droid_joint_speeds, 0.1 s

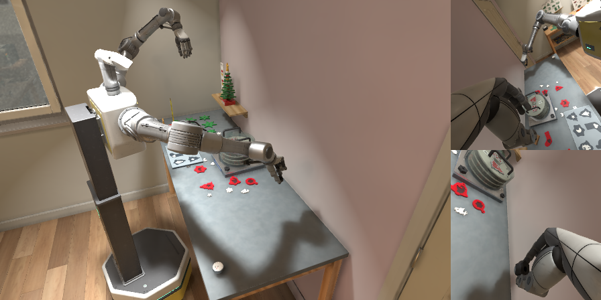R joints 22 107 -49 109 87 -17 -19, 542 -629 1050, 21 -31 -93, 83 56 0, 12, tips 15 31 134, 16 70 135, 7 49 67, -11 47 60. L joints 100 76 -53 87 137 -95 -36, 567 275 1438, 1 0 -100, -4 100 0, 38, tips 14 -24 134, 25 -78 136, 7 -78 136, -11 -78 131. Torso joints 811. Base. Camera -228 -1359 1845, 47 71 -52, 82 -57 -3

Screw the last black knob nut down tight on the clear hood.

[0.00, 0.00, 0.00, 0.00, -0.01, 0.00, 0.01, 1.00, 0.000, -0.009, 0.010, 0.000, 0.020, 0.010, 0.000, 0.000, 0.000, 0.000, 0.000, 0.000, 0.00, 0.00, 0.00, 0.00, 0.00, 0.00, 0.00, 0.63, 0.000, 0.000, 0.000, 0.000, 0.000, 0.000, 0.000, 0.000, 0.000, 0.000, 0.000, 0.000, 0.000, 0.000, 0.000, 0.00]
